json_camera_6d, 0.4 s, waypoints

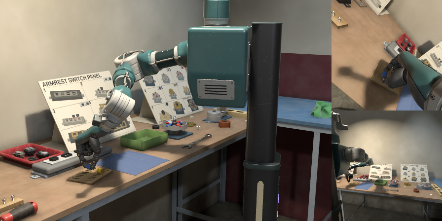R -239 167 1410, -1 97 22, -92 -9 37, 3, tips 15 33 124, 16 58 126, 7 43 69, -10 40 61, -21 39 55. Base. Camera 515, 0 -98 -21
{"arm": {"position": [-0.239, 0.167, 1.410], "rotation": [-0.384, 0.204, -0.901, -0.923, -0.091, 0.373], "gripper": 0.003, "thumb": [0.015, 0.033, 0.124], "index": [0.016, 0.058, 0.126], "middle": [0.007, 0.043, 0.069], "ring": [-0.010, 0.040, 0.061], "little": [-0.021, 0.039, 0.055]}, "base": [0.000, 0.000, 0.000]}

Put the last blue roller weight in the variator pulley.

{"arm": {"position": [-0.242, 0.104, 1.445], "rotation": [-0.144, 0.245, -0.959, -0.990, -0.030, 0.141], "gripper": 0.000, "thumb": [0.016, 0.040, 0.122], "index": [0.017, 0.051, 0.123], "middle": [0.007, 0.043, 0.066], "ring": [-0.010, 0.041, 0.058], "little": [-0.021, 0.040, 0.052]}, "base": [0.000, 0.001, 0.000]}
